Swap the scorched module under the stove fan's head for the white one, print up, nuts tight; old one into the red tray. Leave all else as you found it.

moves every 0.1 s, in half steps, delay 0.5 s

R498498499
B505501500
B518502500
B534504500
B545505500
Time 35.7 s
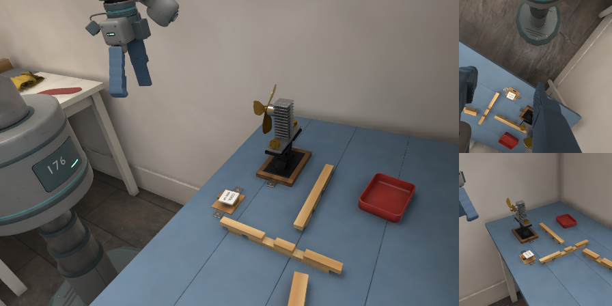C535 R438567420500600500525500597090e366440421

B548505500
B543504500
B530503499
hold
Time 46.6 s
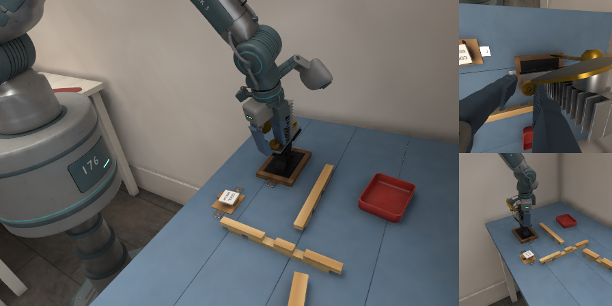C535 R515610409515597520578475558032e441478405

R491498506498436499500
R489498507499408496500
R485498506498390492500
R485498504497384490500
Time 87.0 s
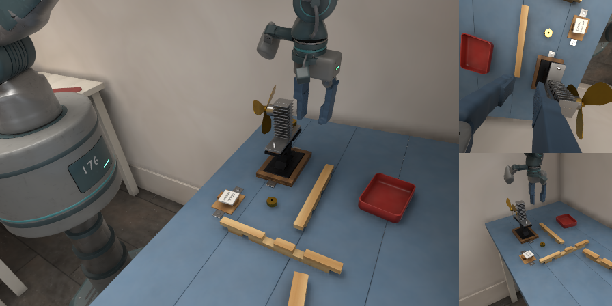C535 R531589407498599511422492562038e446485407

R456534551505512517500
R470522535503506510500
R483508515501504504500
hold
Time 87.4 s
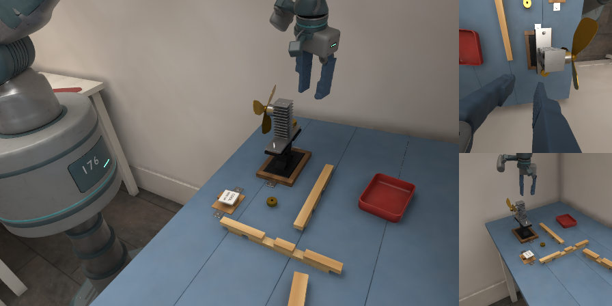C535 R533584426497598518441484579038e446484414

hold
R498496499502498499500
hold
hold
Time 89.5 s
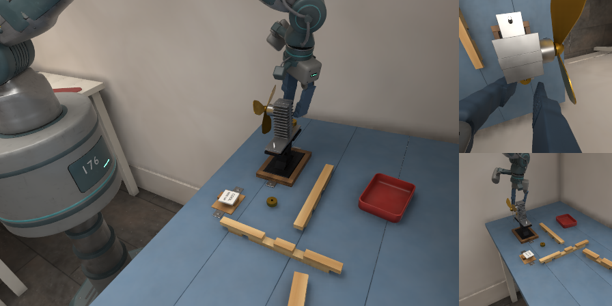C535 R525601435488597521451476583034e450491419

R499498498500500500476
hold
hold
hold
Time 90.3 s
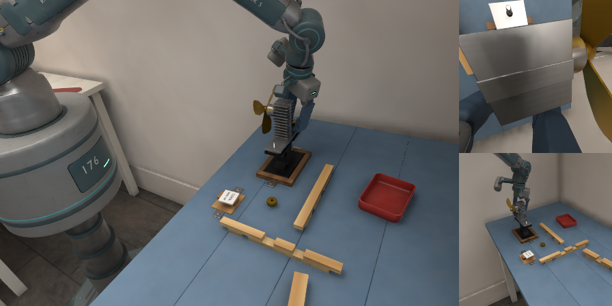C535 R525610434488597521451476583028e453497418

R495498495500468500500
R492498494500434500500
R491498490501406498500
R491498488503388497500
R492498486504380499500
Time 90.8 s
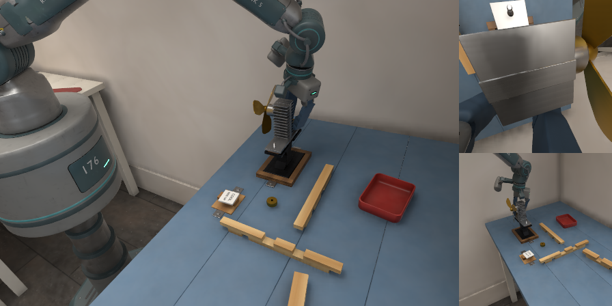C535 R525610434488597521450476583023e453496418

R494498485504380499500
R496498485506380500500
R500498485504380501500
R503498487502380501500
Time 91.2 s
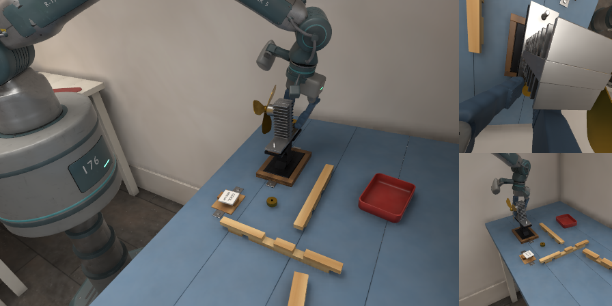C535 R524610433480597513415476548022e454500420

R505498488502384501500
R506498490501398502500
R504498493501418502512
R501498496500452500500
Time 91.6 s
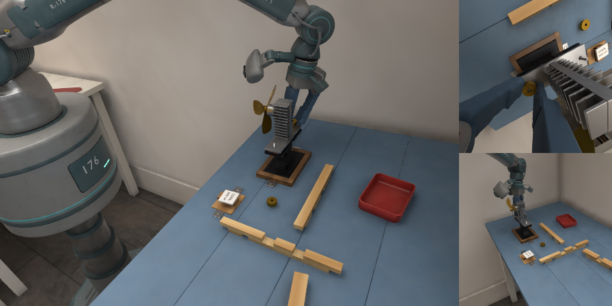C535 R524610430476597496410476464022e455503424

R498498499500482500500
R498498499
R498496499
R497490497
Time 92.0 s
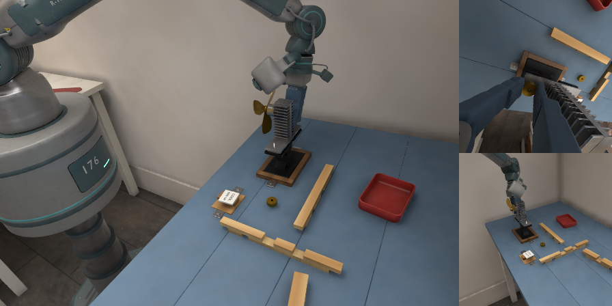C535 R526610428485597481463476410022e454501429

R497482495
R495480495
R495482497
R498486499
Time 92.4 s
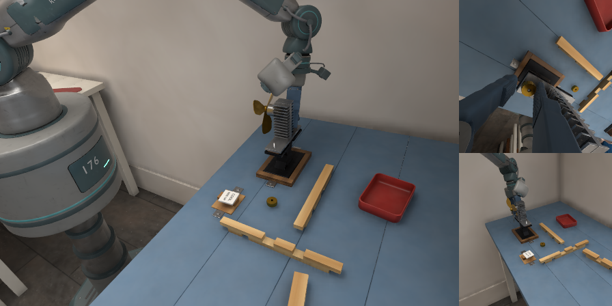C535 R526610427487597479476476406034e453499430

hold
hold
hold
hold
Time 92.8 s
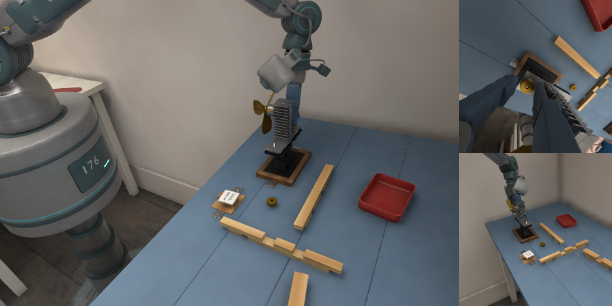C535 R526608427487597479476476406034e452497429

R494500500500516500500
R492502502500536500500
R491502505500568500500
R488498508500596500500
R486498510498610499500
R489496511498612499500
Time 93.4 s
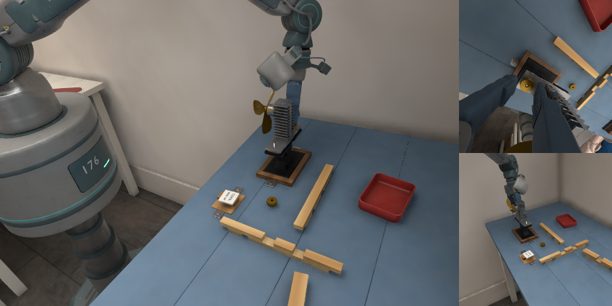C535 R526607427487597479476476406034e452496429

R493496512498612499500
R495498512498612499500
R497498513496612501500
R501496512496610501500
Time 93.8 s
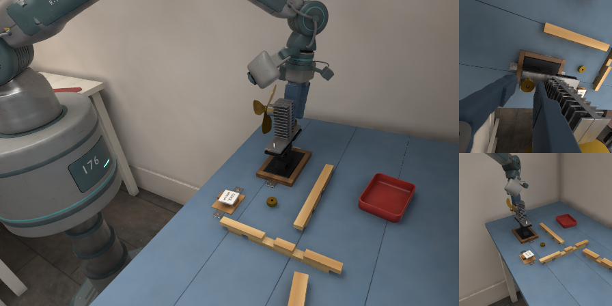C535 R524607428479597486436476427034e454500427

R505500511498610501500
R505506509501608502500
R505510505501582502500
R504510501500552500475
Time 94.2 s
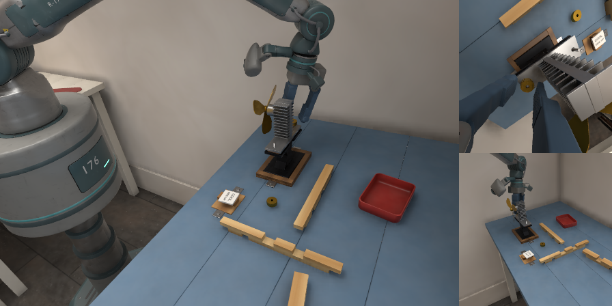C535 R523607431476597502403476498034e454500423

R502506499501524498500
hold
hold
R498496499500494500500
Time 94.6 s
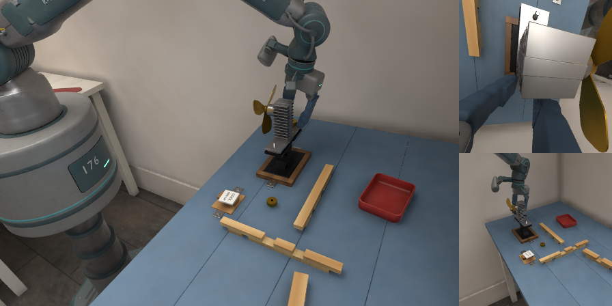C535 R524608434483597517432476569034e453497419

R495496495500468500500
R492496494499436498500
R491496490501406498500
R491496488503388497500
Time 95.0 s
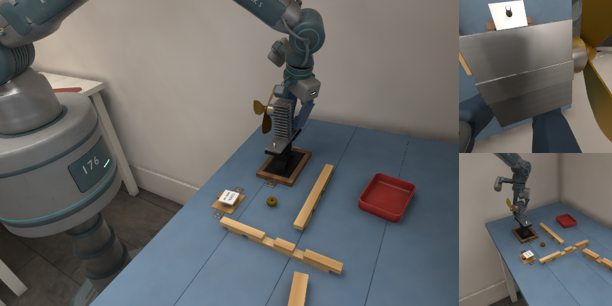C535 R525610434488597521451476584023e453496418

R492496488504382499500
R494496487504382499500
R496498486506382500500
R498498486506380500500
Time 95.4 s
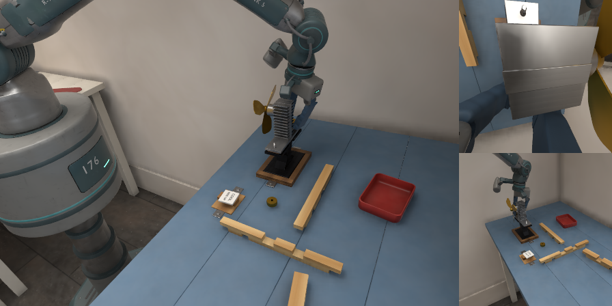C535 R525610433483597518433476570022e454498419

R503498487504380501500
R503498489502382501500
R504498493500396500500
R505498495500418500512
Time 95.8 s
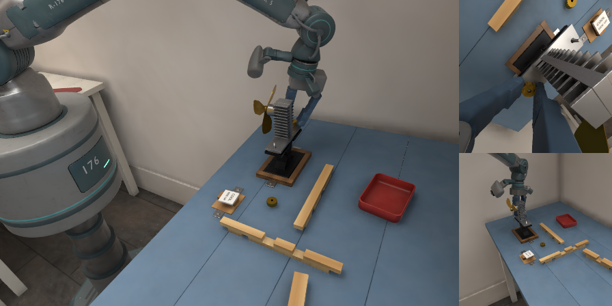C535 R524610431476597502403476496022e455503423

R501498496500452500500
hold
hold
R496496499500504500500
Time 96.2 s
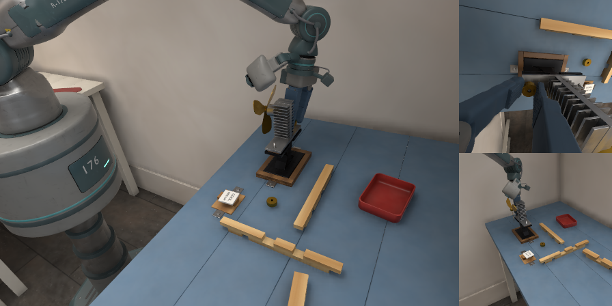C535 R525610428480597485442476422022e454502428

R493490498500516500500
R493484498500534500500
R490482501500568500500
R487486506500596500500
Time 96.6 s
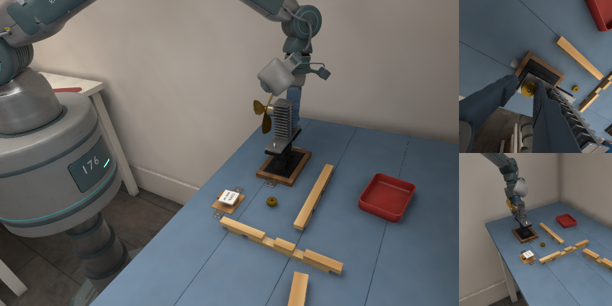C535 R526610428487597479476476406034e453499430

R488490509498610499500
R489494511498612499500
R491496513498612499500
R495498512496612499500
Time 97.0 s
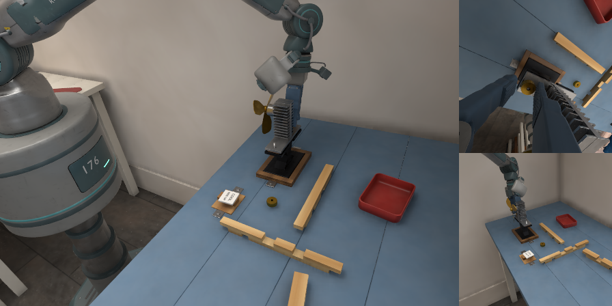C535 R525609428485597480465476410034e453499429

R499496513496612501500
R501498512498610501500
R503500512498610501500
R505506509499608502500
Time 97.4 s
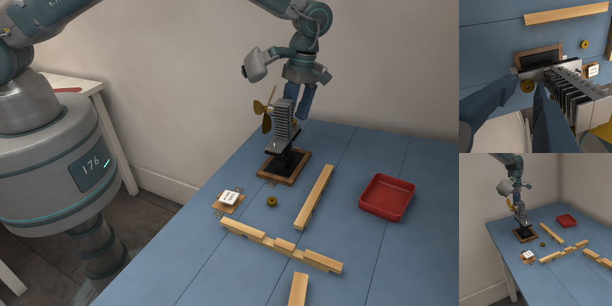C535 R523607430476597494412476459034e454501425

R505510505501582502500
R504512501502552499475
R502506499501524498500
hold
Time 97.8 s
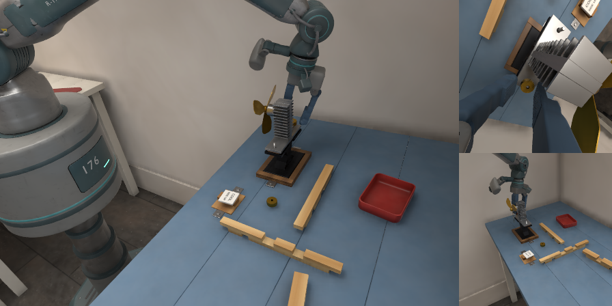C535 R524607433478597510410476537034e454499421

hold
R498496499500494500500
R495496497500468500500
R492496494499436498500
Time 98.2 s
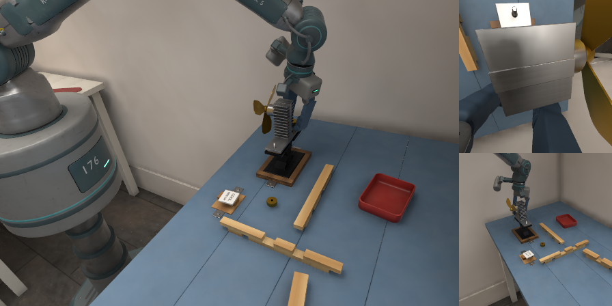C535 R525610434487597520448476582034e453497419

R491496490501406498500
R491498488503388497500
R492498488504382499500
R494498487506380498500
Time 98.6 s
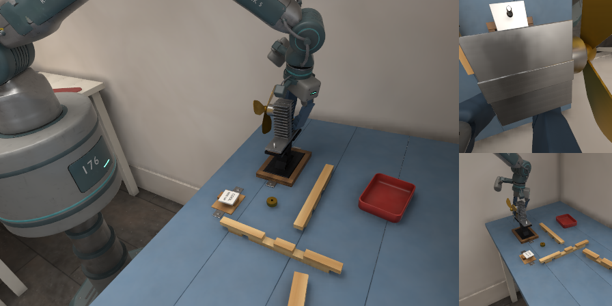C535 R525610434487597521450476583022e453497418

R496498486506380500500
R500498485504380501500
R503498487502380501500
R503498489502384501500
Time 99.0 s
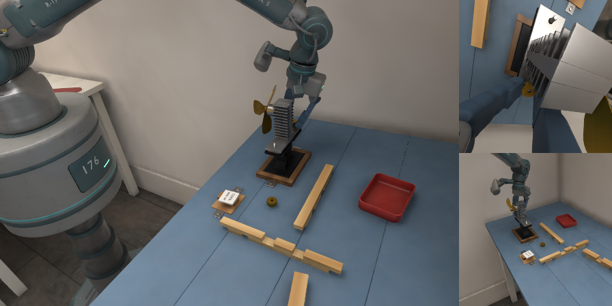C535 R524610432478597511411476538022e454501421

R504498493502398501500
R505498495500416500512
R501498498500450500500
hold
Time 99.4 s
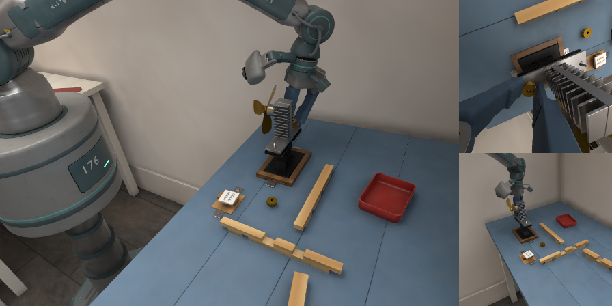C535 R524610429476597493414476455022e455503425

hold
R498496501500504500500
R496490499500516500500
R491484498500536500500
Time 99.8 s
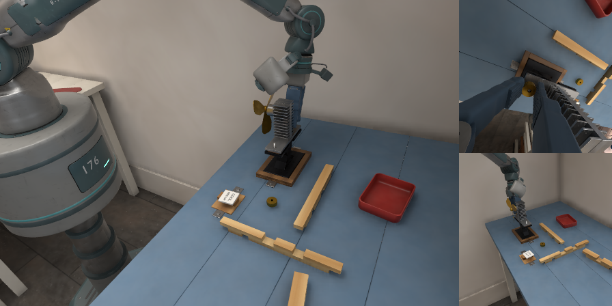C535 R526610428486597480469476408025e453499429

R487482499499570498500
R486486504499598498500
R488490509499610498500
R491494511499612498500
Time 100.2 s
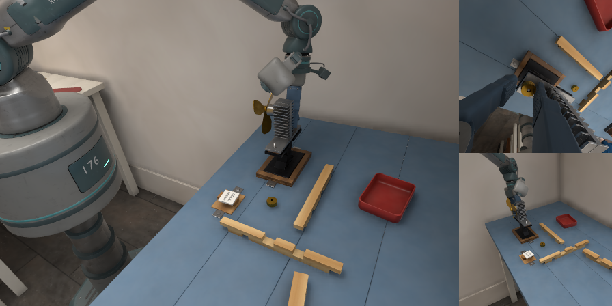C535 R526610428487597478476476406034e453499430

R493496512498612499500
R493496514496612501500
R497498513496612501500
R501498512496610501500
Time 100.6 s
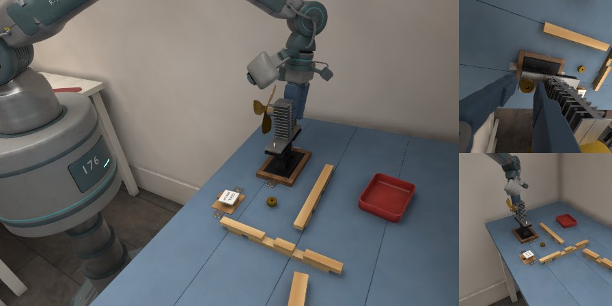C535 R524608428480597486436476427034e454500427

R505500511498610501500
R505506511501608502500
R505510505502582501500
R504510499502552499475
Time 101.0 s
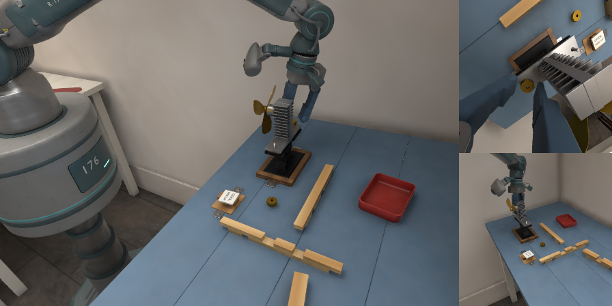C535 R523607431476597502403476498034e454500423

R501506498499524498500
hold
hold
hold
